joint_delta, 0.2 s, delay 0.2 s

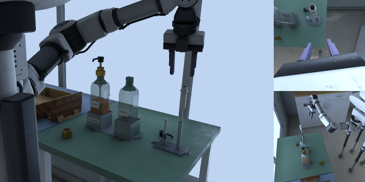R joints -8 110 68 91 83 109 -85, 655 -323 340, 24 -2 -97, -3 -100 1, 50. Torso joints 581. Base. Camera -139 -397 491, 93 25 -27, 27 -96 5

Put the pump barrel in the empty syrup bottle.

R451473523483623384736500 B500500500
